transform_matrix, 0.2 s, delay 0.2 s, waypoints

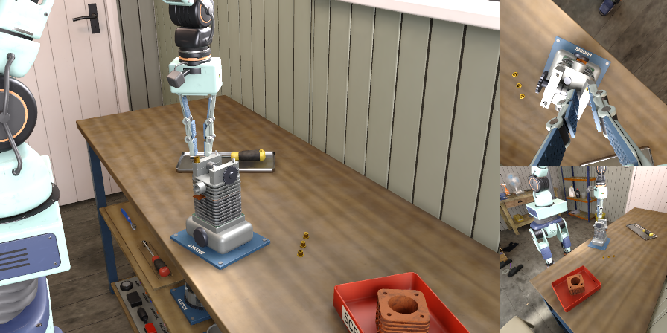R 401 235 241, 0 1 -100, -87 49 0, 18. Base. Camera 97 -823 680, 33 85 -41, 93 -38 -3
matrix: -0.490 -0.872 -0.002 0.401 -0.872 0.490 0.006 0.235 -0.004 0.004 -1.000 0.241; gripper: 0.018
base: 0.000 0.000 0.000

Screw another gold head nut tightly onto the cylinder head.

matrix: -0.230 -0.973 -0.003 0.423 -0.973 0.230 0.005 0.218 -0.004 0.004 -1.000 0.250
